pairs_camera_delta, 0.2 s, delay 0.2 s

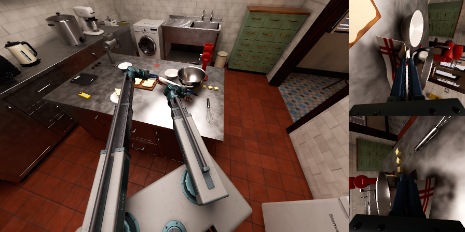R 137 -179 877, 69 -11 72, -30 85 42, 2. L -151 -342 1007, 68 -12 72, 29 -86 -42, 4. Camera 703, 0 -62 -78

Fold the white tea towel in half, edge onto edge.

R: position x=-33 y=+65 z=+10 rotation rx=-12.5 ry=-6.9 rz=+5.4 grip=-2 | L: position x=-32 y=+65 z=+10 rotation rx=-12.3 ry=-6.9 rz=+5.6 grip=+2
